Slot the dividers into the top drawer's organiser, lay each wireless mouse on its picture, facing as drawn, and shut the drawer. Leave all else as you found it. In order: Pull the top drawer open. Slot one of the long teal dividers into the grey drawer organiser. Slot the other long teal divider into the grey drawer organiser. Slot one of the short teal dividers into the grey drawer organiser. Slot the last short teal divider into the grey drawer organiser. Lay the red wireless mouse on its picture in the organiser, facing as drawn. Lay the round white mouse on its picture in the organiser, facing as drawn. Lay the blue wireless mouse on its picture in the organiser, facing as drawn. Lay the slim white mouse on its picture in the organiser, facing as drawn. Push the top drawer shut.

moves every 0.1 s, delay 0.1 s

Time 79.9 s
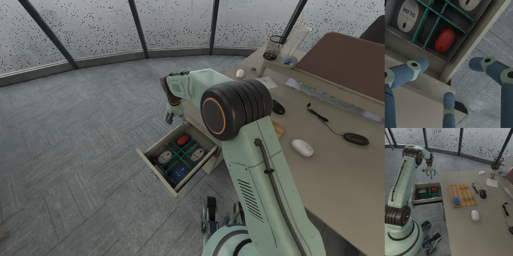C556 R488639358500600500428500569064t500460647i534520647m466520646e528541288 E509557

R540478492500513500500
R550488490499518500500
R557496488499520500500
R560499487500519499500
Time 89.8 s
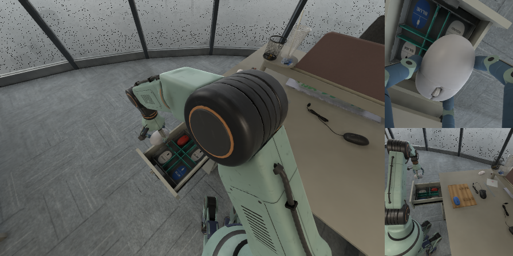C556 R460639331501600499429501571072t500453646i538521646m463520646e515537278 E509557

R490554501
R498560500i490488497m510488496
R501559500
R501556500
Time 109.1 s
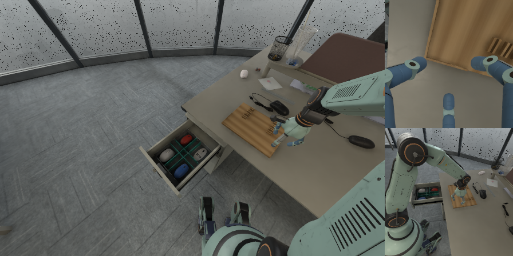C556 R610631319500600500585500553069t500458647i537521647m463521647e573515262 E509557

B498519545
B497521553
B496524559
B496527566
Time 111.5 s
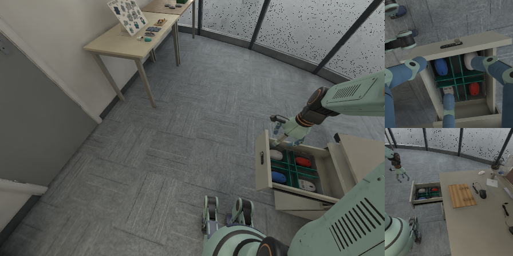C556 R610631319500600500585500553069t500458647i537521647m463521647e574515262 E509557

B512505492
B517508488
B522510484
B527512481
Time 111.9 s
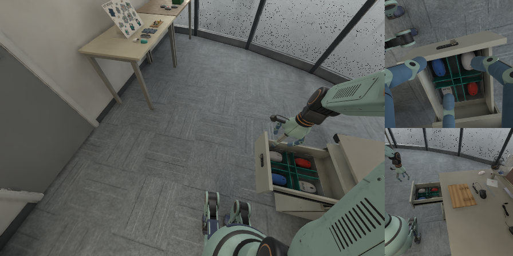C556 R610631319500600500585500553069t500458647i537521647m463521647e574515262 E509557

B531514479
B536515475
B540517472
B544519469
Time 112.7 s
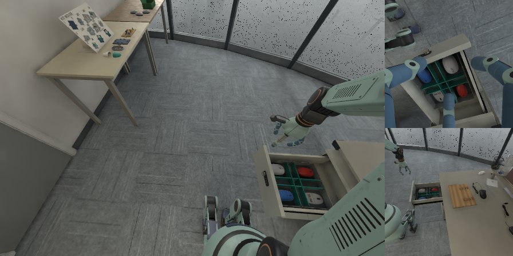C556 R610631319500600500585500553069t500458647i537521647m463521647e574515262 E509557

B561525458
B562526456
B565526454
B567527453
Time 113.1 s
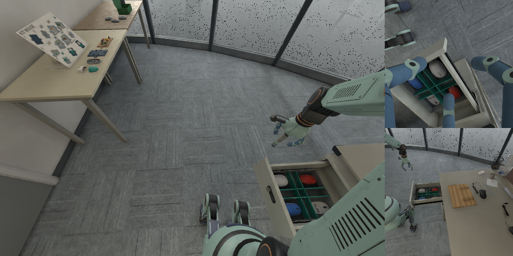C556 R610631319500600500585500553069t500458647i537521647m463521647e575515258 E509557

B567527454
B569528452
B570528451
B570528451
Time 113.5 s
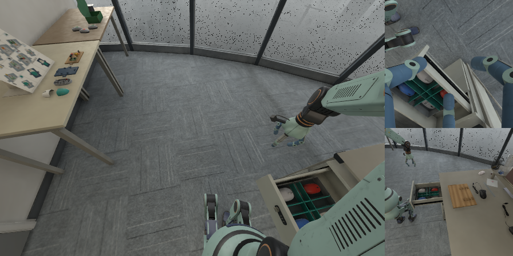C556 R610631319500600500585500553069t500458647i537521647m463521647e575515258 E509557

B570528452
B569527453
B568527452
B566527453
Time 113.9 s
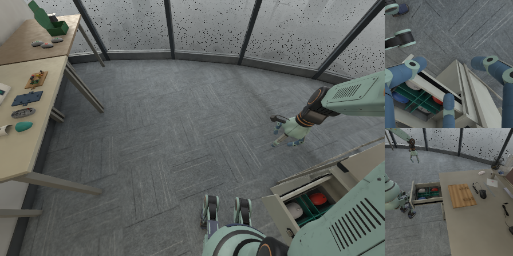C557 R610631318500600500585500553069t500458647i537521647m463521647e574515258 E509557

B565527455
B564526456
B561525457
B559524459
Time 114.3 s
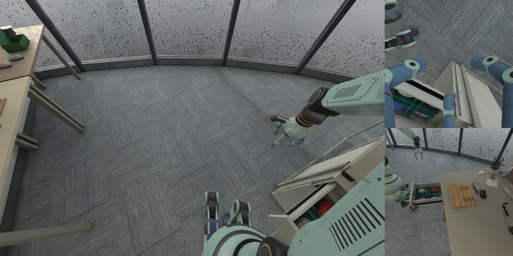C557 R610631318500600500585500553069t500458647i537521647m463521647e574515258 E509557

B555522462
B551521464
B547520467
B544519469
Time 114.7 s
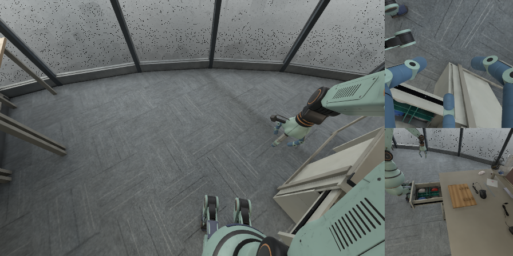C557 R610631319500600500585500553069t500458647i537521647m463521647e574515261 E509557

B541517471
B536515475
B532514478
B527512481
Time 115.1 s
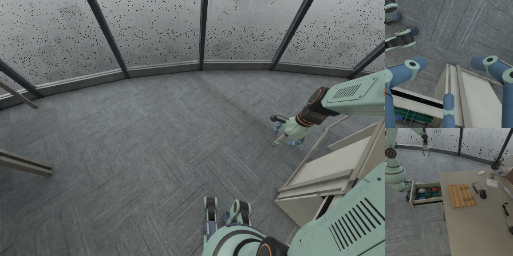C557 R610631319500600500585500553069t500458647i537521647m463521647e574515260 E509557

B523510484
B518508487
B513506491
B507503494
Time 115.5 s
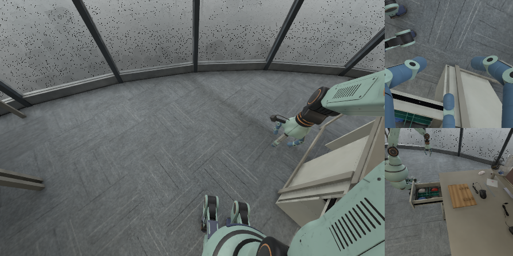C557 R610631318500600500585500553069t500458647i537521647m463521647e574515261 E509557

B503501497
B504500496
B510499492
B517498485
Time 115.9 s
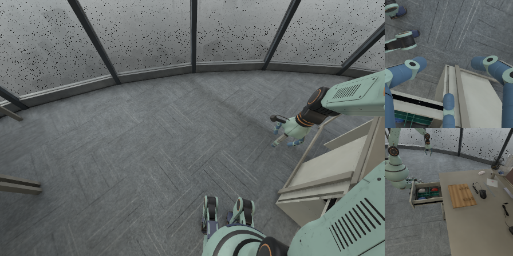C556 R610631319500600500585500553069t500458647i537521647m463521647e574515262 E509557

B525498478
B532497471
B539496465
B545495459
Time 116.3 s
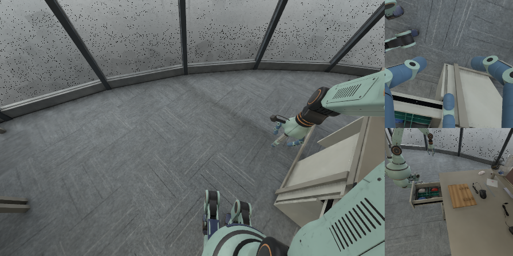C556 R610631319500600500585500553069t500458647i537521647m463521647e574515262 E509557

B550494455
B555493450
B560493446
B563492443
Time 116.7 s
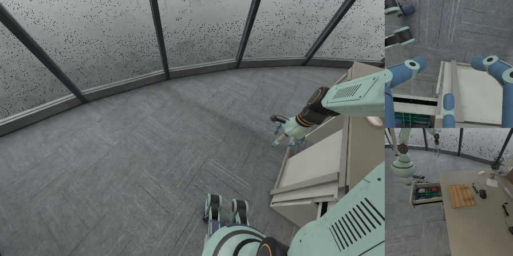C556 R610631319500600500585500553069t500458647i537521647m463521647e574515262 E509557

B566491440
B567491438
B571490435
B571490436
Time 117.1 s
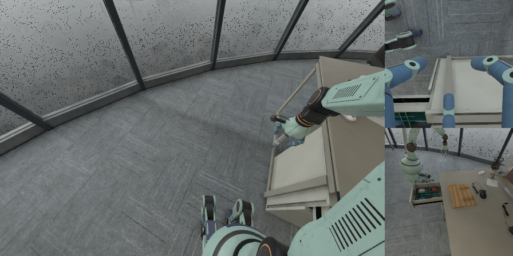C557 R610631319500600500585500553069t500458647i537521647m463521647e572515258 E509557

B572490434
B572490434
B569491437
B569491438
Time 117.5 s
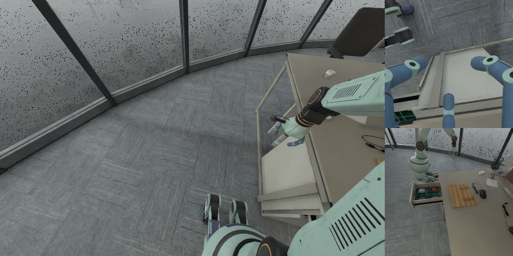C556 R610631319500600500585500553069t500458647i537521647m463521647e572515259 E509557

B567491439
B562492444
B559492446
B553493451
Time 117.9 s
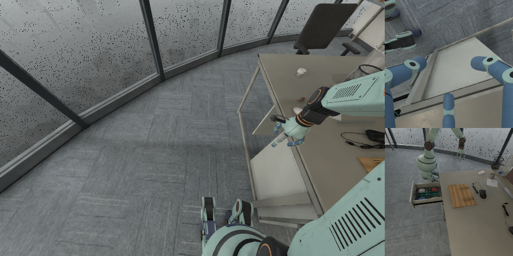C557 R610631319500600500585500553069t500458647i537521647m463521647e573515259 E509557

B548494456
B543495461
B538496466
B530497473
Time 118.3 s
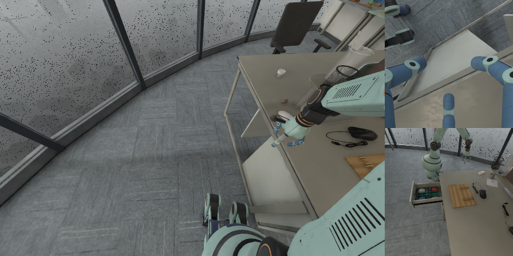C557 R610631318500600500585500553069t500458647i537521647m463521647e573515259 E509557

B524498478
B517499484
B509499491
hold
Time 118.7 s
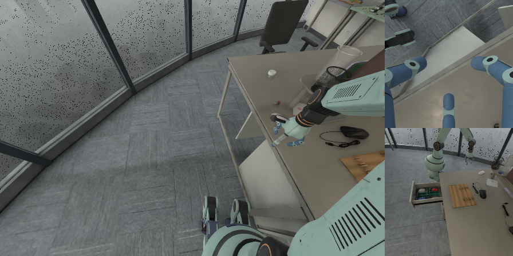C557 R610631318500600500585500553069t500458647i537521647m463521647e574515261 E509557

hold
hold
hold
hold
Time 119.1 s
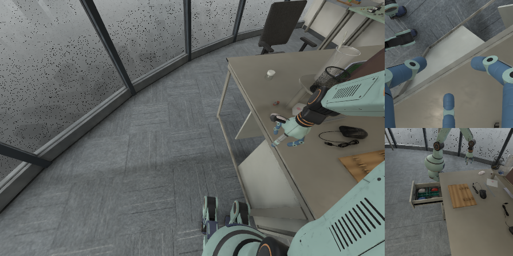C556 R610631319500600500585500553069t500458647i537521647m463521647e574515261 E509557

hold
R516500519t500496500i503502500m497502500
R532500539t500490500i508505500m492505500
R539502548t500491500
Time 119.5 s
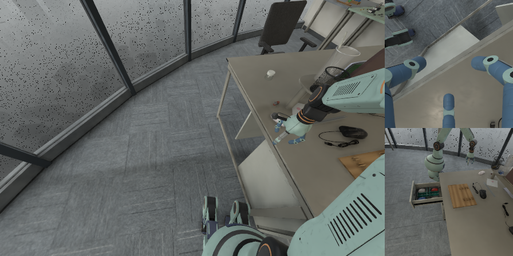C556 R619631329500600500585500553080t500451647i541524647m459524647e578519267 E509557

R538501547
R537500544
R537501544
R536502543
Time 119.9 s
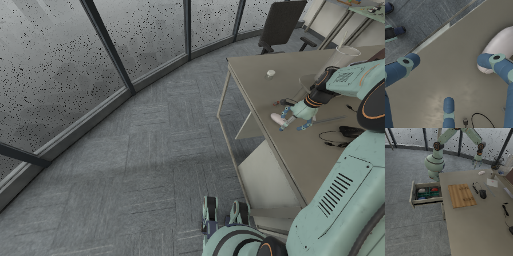C556 R633631346499600499585501553087t500448647i544526647m455526647e589535281 E509557

R533502540
R530502536
R528504533
R524512527
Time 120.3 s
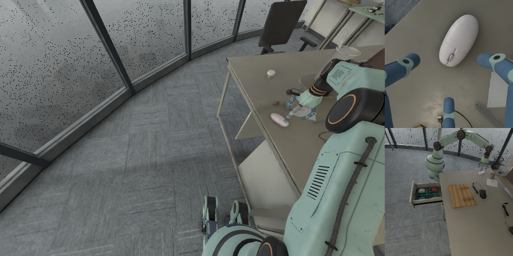C556 R647632362499600499585501553087t500448647i545526647m455526647e599557291 E509557

R521520522
R515517514
R506507506
hold
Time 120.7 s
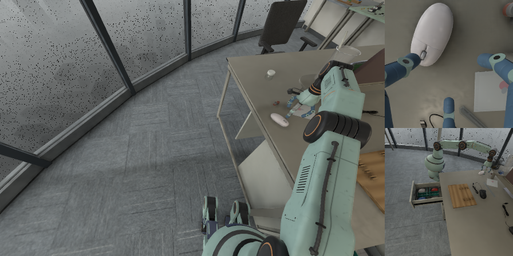C556 R653638368500600500585500553087t500448647i545526647m455526647e605577296 E509557

hold
R488503499500498500500
R476506496500496500500
R475506495
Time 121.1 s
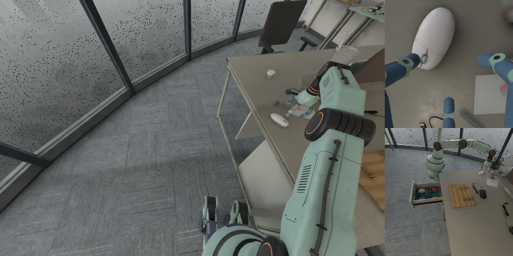C556 R646640367500600500583500556087t500448647i545526647m455526647e601567295 E509557

R483509497500498500500
R492513499
R497515500500499500500
R500515500
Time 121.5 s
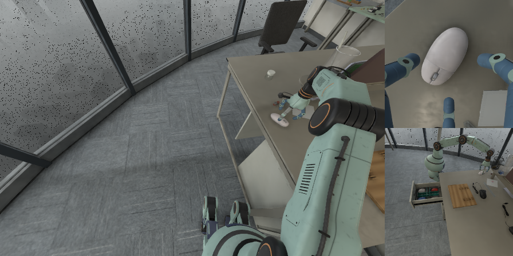C556 R643645366500600500582500558087t500448647i545526647m455526647e598563295 E509557

R501515500
R500516499
R500514500
R500509500
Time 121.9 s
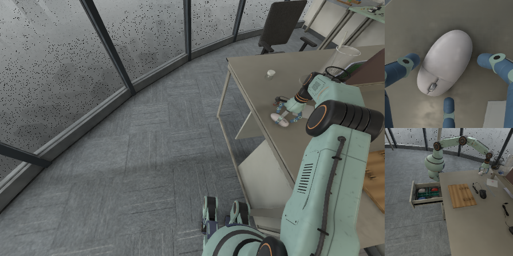C556 R643651366500600500582500558087t500448647i545526647m455526647e599566296 E509557

hold
hold
Rt500505500i496497500m504497500
hold
Rt500505500m504497500
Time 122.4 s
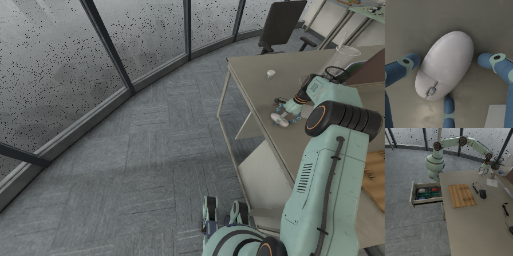C556 R643652366500600500582500558082t500451647i543525647m457525647e599566296 E509557

Rt500505500i496498500m504497500
Rt500505500i496498500m504498500
Rt500505500i496498500m504498500
Rt500505500i496498500m504498500
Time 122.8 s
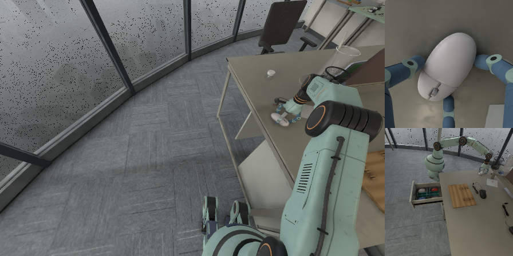C556 R643652366500600500582500558075t500456647i540523647m460523646e599566296 E509557

Rt500500499i500499500m504498500
Rt500499500m504498500
Rt500504499i495497499
Rt500511498i488493498m509494498
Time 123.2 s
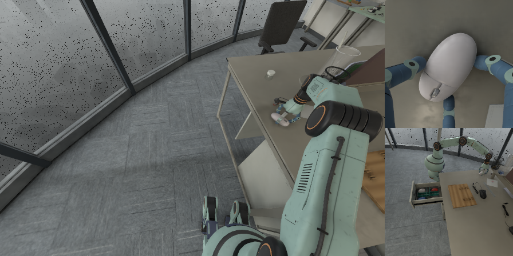C556 R643652366500600500582500558072t500456646i540523647m463522647e599566296 E509557

Rt500516497i483490496m515490496
R500497500t500515497m516490496
R500491500t500515497i488490497m514490496
R499482498i491490497m512489496
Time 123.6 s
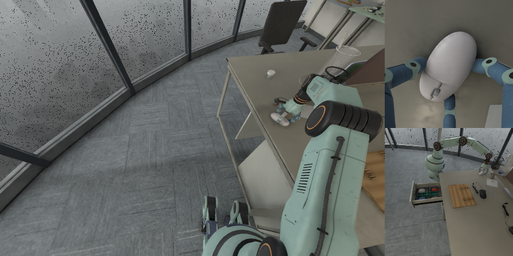C556 R643651366500600500582500558064t500459646i533521646m467522646e599565295 E509557

R496474494m511488496
R492469487
R488468478m510487497
R490471469500504500500
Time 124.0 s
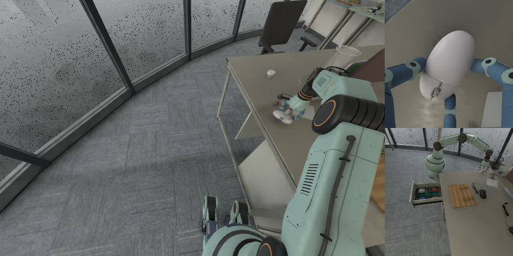C556 R640638361500600500582500558064t500458646i533521646m467521646e595551290 E509557

R496476462500510500500t500515497i492490498
R506484456500519500500
R516493450499530501500i493489498m510486497
R523498446499536501500
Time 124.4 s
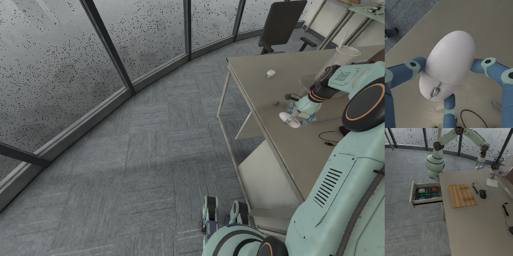C556 R642631342500600501595500532064t500458647i533520646m466521646e593535279 E509557

R526499444499538500500
R525499444499538500500
R525500444499538500500m509487496
R526500444499538500500
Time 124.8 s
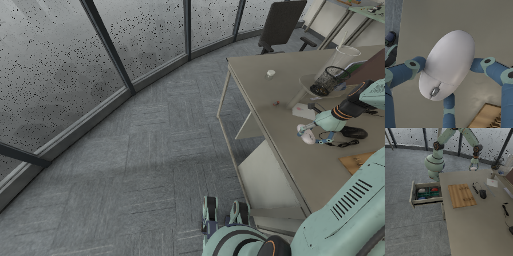C556 R651631320500600501598500482064t500457647i533520646m466520646e595527268 E509557

R527499444499538500500i494490498m508486496
R526499444499537500500
R526500443499538500500
R525500444499538500500
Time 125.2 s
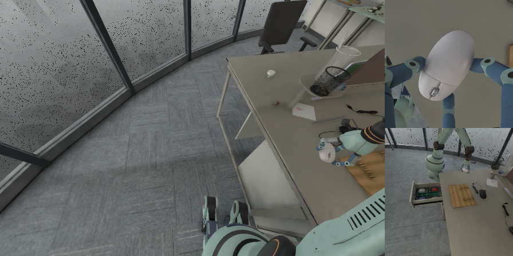C556 R662631295500600501573501432064t500457647i533520646m466519646e598523258 E509557

R525500445499538500500i496490498
R526500443499538500500
R527500443499538500500
R526500443499538500500
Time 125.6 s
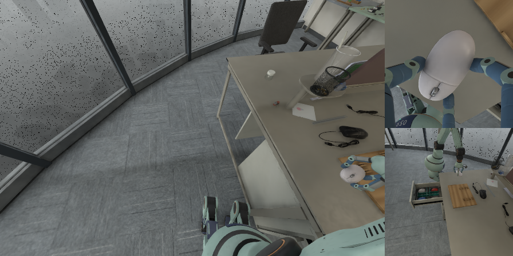C556 R673631270500600501524501403064t500457647i533519646m466519646e604522250 E509557

R526500444499538500500
R526500443499538500500i496489498m507487496
R526500445499537500500
R526500444499538500500
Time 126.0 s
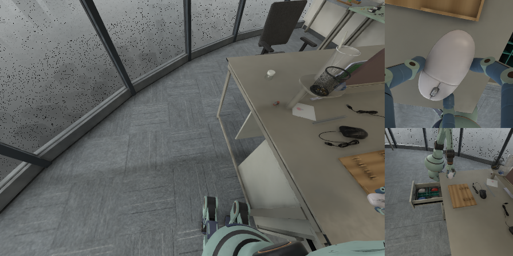C556 R685631243499600501460501408064t500457647i533519646m466519646e612524240 E509557

R526500445499537500500
R526500443499538500500
R526500443498538500500
R524501446499538500500
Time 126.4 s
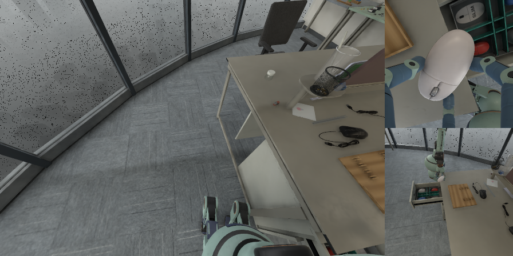C556 R695631221499600501421500439064t500456647i534518646m466519646e621529229 E509557

R524503449499538499500
R519513458499530499500
R512528472499518500500
R506529486499507500500
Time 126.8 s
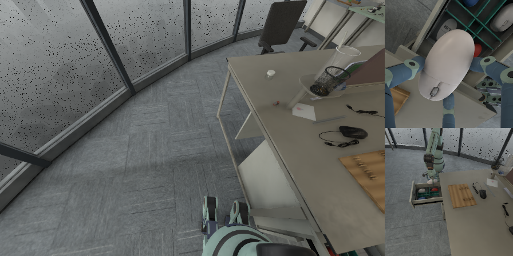C556 R704637200500600501401500485064t500456647i534518646m466519646e629537219 E509557

R503516496
R500503500500500499500
hold
hold
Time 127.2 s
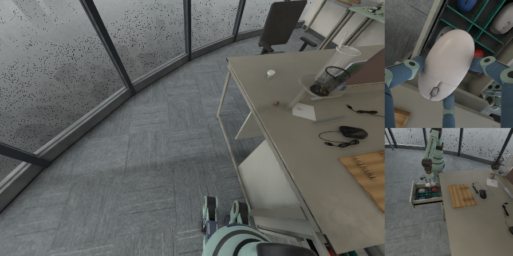C556 R705641199500600500401500487064t500456647i534518646m466519646e631539219 E509557

R500524503500502500500
R499548505500503500500
R499558504500502500500
R499555502
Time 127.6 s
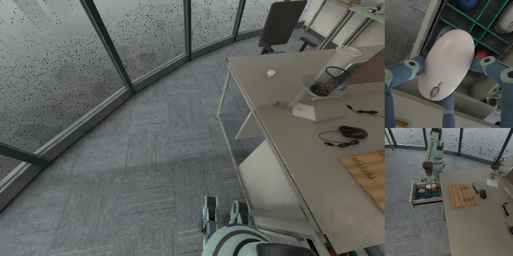C556 R704655200500600500401500489064t500456647i534518646m466519646e636546219 E509557

R498552502
R499548504
R500544504
R499543505
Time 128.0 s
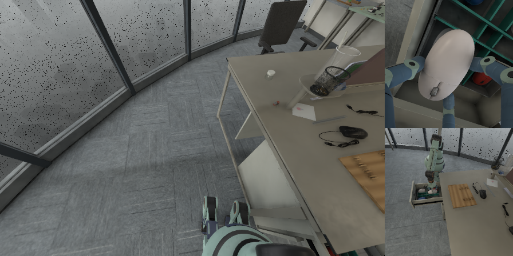C556 R704679201500600500401500490064t500456647i534518646m466519646e642559219 E509557

R498538506
R498531506
R499517504
R500505502
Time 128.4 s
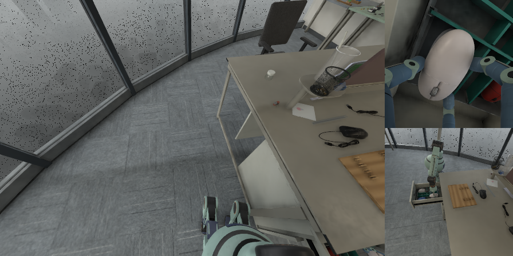C556 R704692203500600500401500490064t500456647i534518646m466519646e646568219 E509557

Ri497490498m507488497
hold
R500500500
R499505501499501500500
R498510502
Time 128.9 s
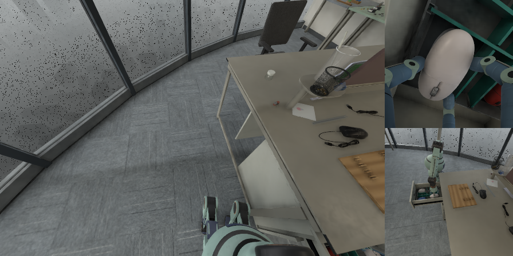C556 R704693204500600500400500490065t500456647i534518646m466519646e646568220 E509557

R498513501
R499513500
R500513500
R501513500
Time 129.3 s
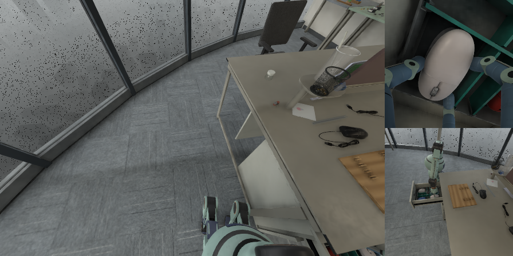C556 R703698204500600500400500490065t500456647i534518646m466519646e647572220 E509557

R500511500
R500508500
R500507500
R500506500
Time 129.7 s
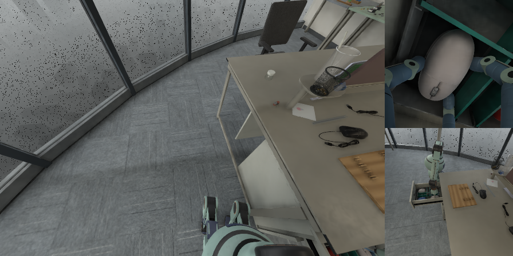C556 R703702204500600500400500490065t500456647i534518646m466519646e648576220 E509557

R500504500
hold
hold
Rt500509498i498495499m504494499
Rt500501500i499500500m500500501
